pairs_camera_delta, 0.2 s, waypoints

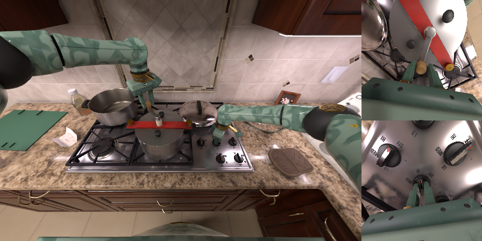R 203 114 680, -1 71 71, -51 61 -61, 13. L -149 -77 549, 1 70 71, -76 47 -46, 31. Base. Head 0 45. Camera 596, 0 -71 -71

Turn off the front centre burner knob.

R: position x=+3 y=-1 z=+1 rotation rx=-0.1 ry=+0.2 rz=+0.1 grip=-13 | L: position x=-10 y=+7 z=-8 rotation rx=-0.5 ry=-8.1 rz=-7.4 grip=-1 | base forward=+0 left=+0 turn_left=+0.0
